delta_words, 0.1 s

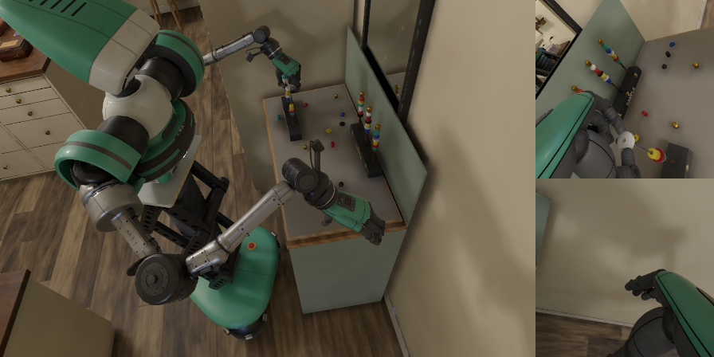R 91 707 391, 0 100 0, 97 0 -23, 96, tips 15 -12 123, 21 106 124, 4 106 125, -13 107 122, -28 104 102. L -34 816 1049, 3 100 -3, -79 4 61, 10, tips 17 -27 106, 18 -61 108, 6 -44 70, -10 -40 62, -21 -40 56. Base. Camera 1865, -11 78 61, 99 14 0

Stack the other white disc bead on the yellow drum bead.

R right 0 L down 1 tipleft 1 close 2t500500500i500501499m500500501r500500500l500500500 B500500500
